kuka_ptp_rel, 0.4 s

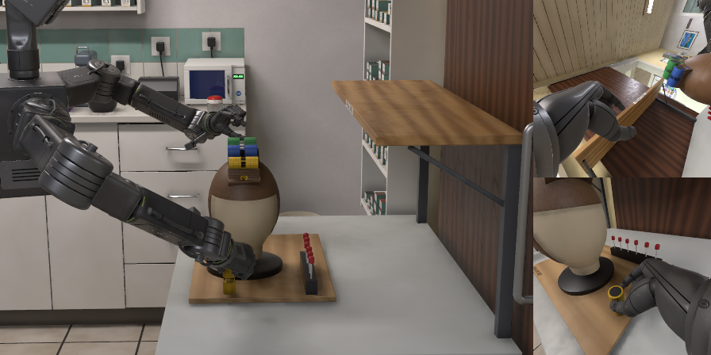R joints 71 87 -105 111 151 -17 -27, 426 -277 70, -7 72 -70, 100 9 0, 12, tips 12 22 104, 13 56 105, 5 37 60, -8 34 53, -18 33 48. L joints 98 58 -122 86 44 59 27, 576 186 266, 52 -78 -35, 11 47 -87, 21, tips 12 -16 105, 12 -62 105, 6 -37 62, -8 -34 56, -18 -33 50. Torso joints 694. Camera 17 -1945 661, 27 93 -23, 96 -28 0

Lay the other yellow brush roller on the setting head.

R: PTP_REL {A1 2.73, A2 0.38, A3 1.98, A4 1.21, A5 -5.00, A6 0.97, A7 3.22}
R: GRIP(0.0)
R: SET_thumb({thumb_x 1.1, thumb_y 0.0, thumb_z 0.0})
R: SET_middle({middle_x 0.1, middle_y 0.2, middle_z -4.0})
R: SET_ring({ring_x 0.1, ring_y 0.0, ring_z -1.2})
R: SET_little({little_x 0.4, little_y 1.1, little_z -2.7})
L: GRIP(20.8)
